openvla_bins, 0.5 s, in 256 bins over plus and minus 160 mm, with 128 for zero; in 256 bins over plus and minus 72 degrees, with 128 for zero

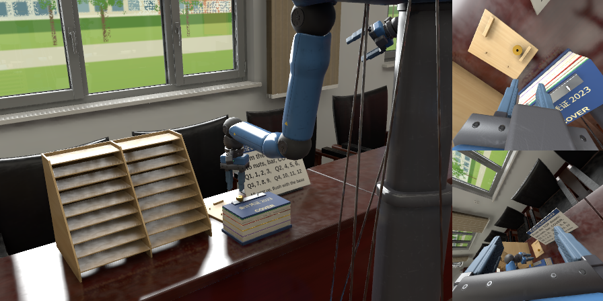R 499 -385 1694, -72 38 58, 68 55 48, 94. L 36 133 1639, 4 96 29, 92 8 -39, 35. Base. Camera 1509, -3 -95 -30

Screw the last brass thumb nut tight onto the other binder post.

128 128 128 128 128 128 255 120 148 171 125 46 103 95 128 128 128
